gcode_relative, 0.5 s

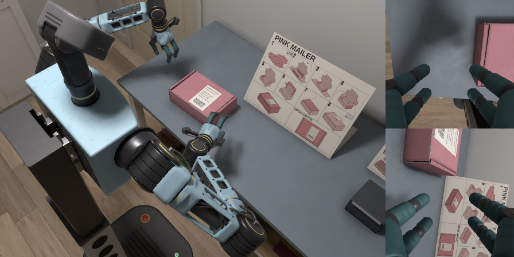R 433 -83 943, 83 37 -42, 39 17 91, 50, tips 18 -33 131, 19 33 131, -19 33 131, -19 -32 131. L 508 302 976, 7 1 -100, 7 -100 0, 50, tips 19 33 131, 19 -33 131, -19 -34 131, -19 33 131. Base. Camera -136 -646 1981, 38 47 -80, 75 -66 -4

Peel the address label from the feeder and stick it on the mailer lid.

M2
